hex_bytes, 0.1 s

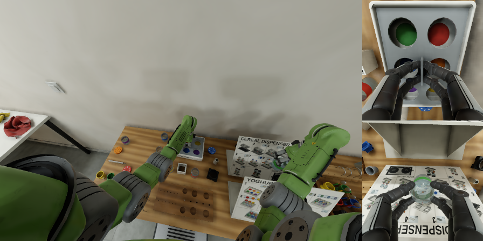R 534 626 238, 0 100 0, -99 0 11, 30, tips 19 -22 146, 18 24 146, -18 23 147, -18 -24 147. L 47 808 446, 0 100 -1, 22 1 97, 0, tips 18 6 146, 18 -9 146, -18 -9 146, -18 7 146. Base. Camera 876, 0 77 64, 100 0 0

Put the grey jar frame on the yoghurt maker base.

800800800800800800E26800800800800800800800800800800800800800807804800800800FFF800800800800800800800800800800800800800800800
